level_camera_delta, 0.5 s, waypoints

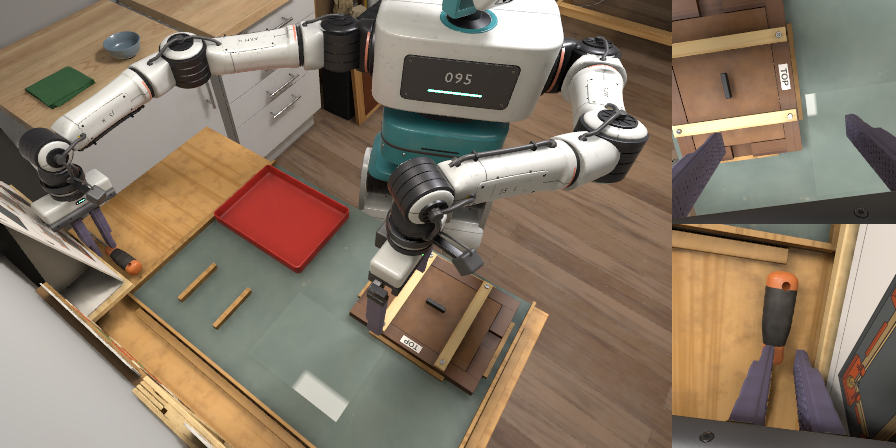R -515 753 501, -6 99 -10, -60 -12 -79, 22. L 87 638 323, -1 100 -1, -59 -1 -81, 128. Base. Camera 798, -2 81 59, 100 2 0

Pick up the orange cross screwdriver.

R496507500501500499492 L495503497500500499500
